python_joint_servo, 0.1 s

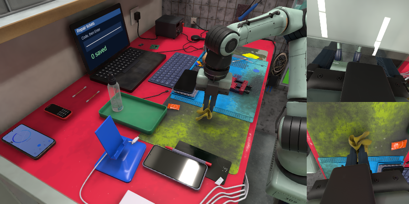R joints 1 -55 -32 119 -37 87 -44, -30 -445 66, 0 -1 -100, 17 -99 1, 8. L joints -45 28 -3 66 -23 90 41, 361 -41 97, 0 0 -100, 0 -100 0, 94. Torso joints 60. Camera 509 -347 522, -67 -37 -64, -47 88 -2
right.servo_j([0.018, -0.964, -0.559, 2.084, -0.654, 1.516, -0.768])
right.gripper.move(0.008)
left.servo_j([-0.788, 0.492, -0.048, 1.144, -0.394, 1.564, 0.716])
left.gripper.move(0.094)
torso.move(0.060)

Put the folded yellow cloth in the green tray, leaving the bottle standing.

right.servo_j([-0.010, -0.929, -0.587, 2.030, -0.658, 1.518, -0.783])
right.gripper.move(0.007)
left.servo_j([-0.788, 0.493, -0.048, 1.141, -0.394, 1.565, 0.716])
